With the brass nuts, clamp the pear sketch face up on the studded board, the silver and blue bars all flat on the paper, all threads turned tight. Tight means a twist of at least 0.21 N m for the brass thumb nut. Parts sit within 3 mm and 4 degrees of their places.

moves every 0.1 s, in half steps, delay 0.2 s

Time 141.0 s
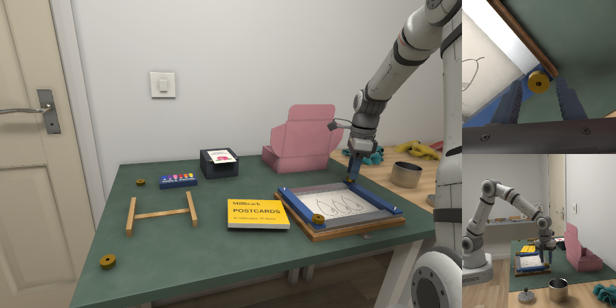C521 R598577419500600500530499596040e580470342

R415488461504410485500
R407496457503400483500
R403498455503400483500
R400498454501402484500
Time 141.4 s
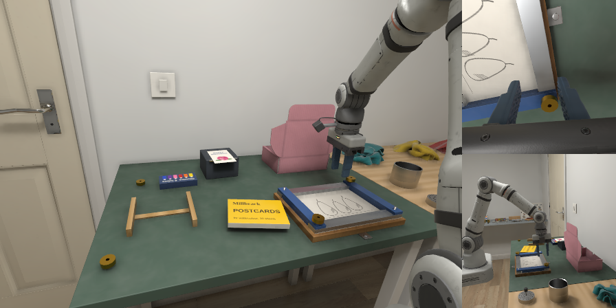C521 R583573412509599505474497597043e573465333

R400498454499404486503
R400500454499408486500
R400500454499410486504
R400500454499412486500
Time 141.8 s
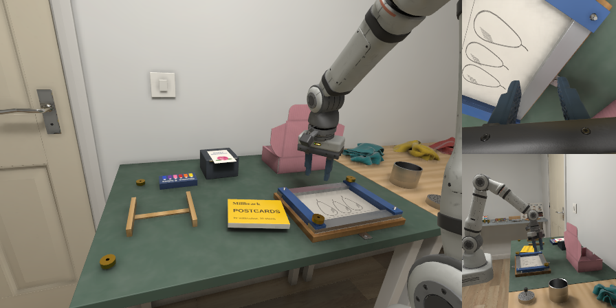C521 R562573402514598515417503555043e565460322

R400500454500414483500
R399500453499414481500
R399502453499414478503
R399502453501414477500
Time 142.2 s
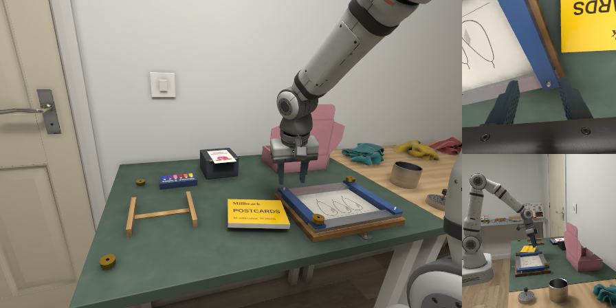C521 R541573392514596524401516494047e560458313

R399502450500412476500
R399502450500412473500
R402502450500414473500
R401502449503416473500
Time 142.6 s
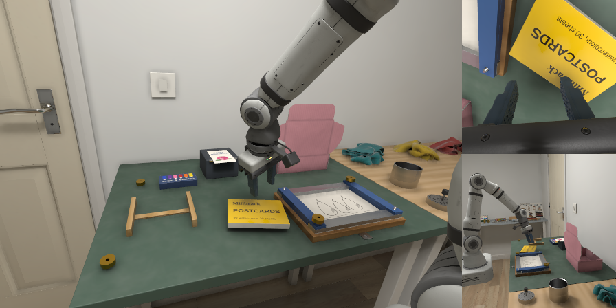C521 R520573382513594532429531437050e556458308

R402500448503418473500
R401502446503420473500
R401504446504424472500
R401504446504424472500
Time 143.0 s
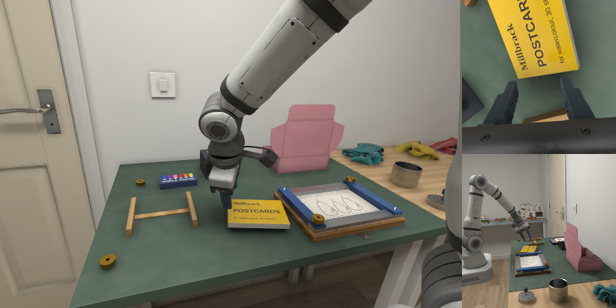C521 R499573371510591541487542410050e550458306

R401502446505424469500
R401502446506424468500
R403502445507422465500
R404502446510420463500
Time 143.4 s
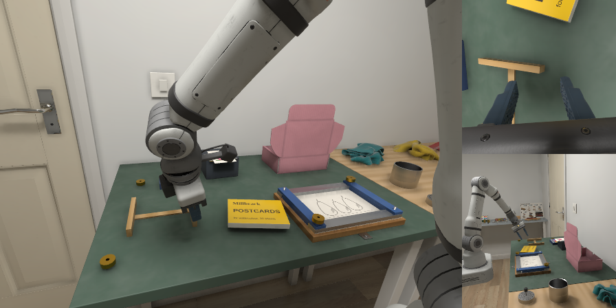C521 R478574360505587548545541421050e540460305

R402502448513418461500
R404504446515418459500
R411504449517420458500
R422506458516430464500
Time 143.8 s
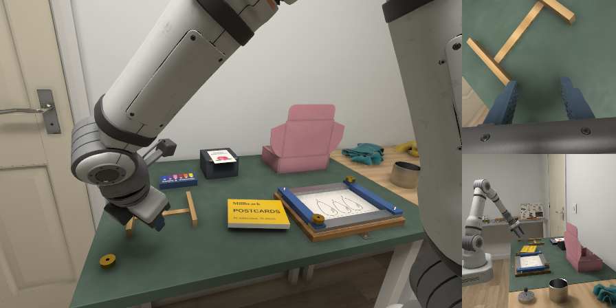C521 R457574349498583556590525465050e528464302

R435510466516444471500
R459518481510466483500
R481524494504484492500
R496518501500494497500
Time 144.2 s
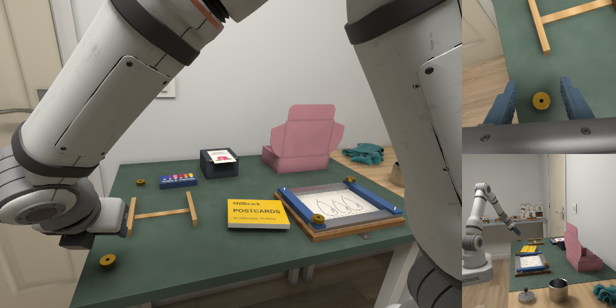C521 R442576340491578562599502512050e517470297

hold
hold
hold
hold
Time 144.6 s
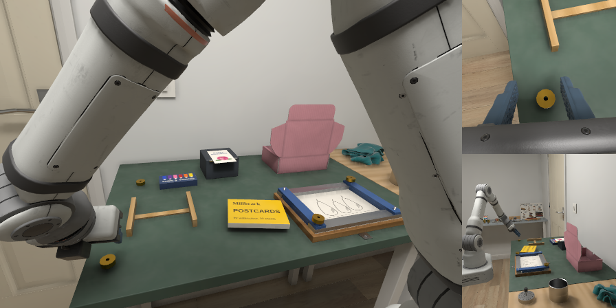C521 R440579340490577563599499516050e514472297

R504512499
R509528499
R509540499500498500500
R509544499
R506540498
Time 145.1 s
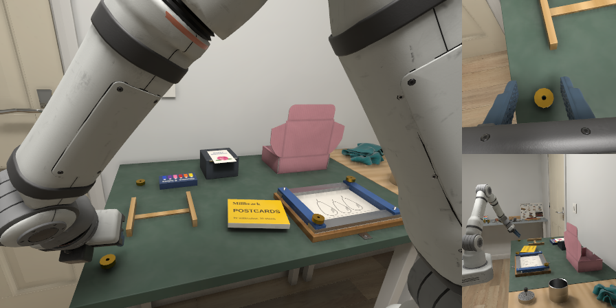C521 R441582340490577563599500516050e513472297

R502530499
R500516500
hold
hold
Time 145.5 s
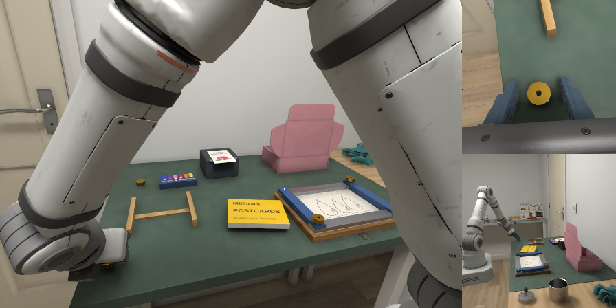C521 R442590340489577563599500517050e509475297

R500500500500500500460
R500500500500500500460
R500500500500500500460
R500500500500500500460
R500500500500500500463
